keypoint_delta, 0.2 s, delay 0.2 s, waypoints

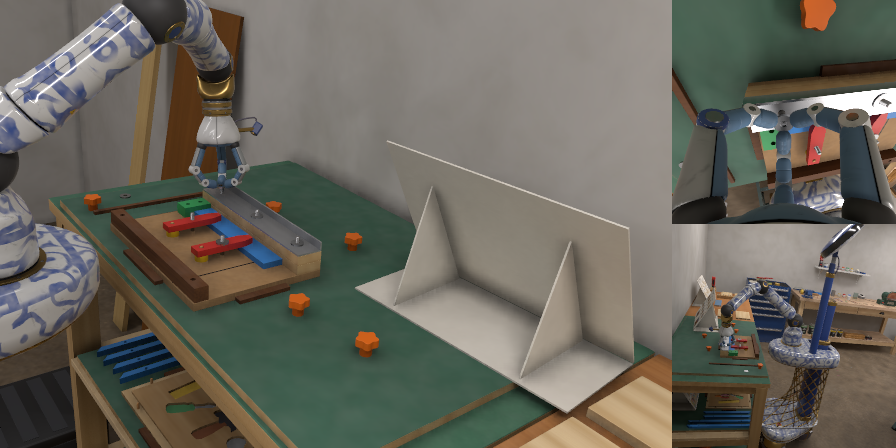R -200 510 1344, 9 98 -16, 8 -16 -98, 17, tips 0 -17 132, 14 8 132, -15 8 132. Base. Camera 593, 3 39 92, 100 -8 0

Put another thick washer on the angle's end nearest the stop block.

R502499499501497484498502513t500503498i494498497m506497496 B500500500
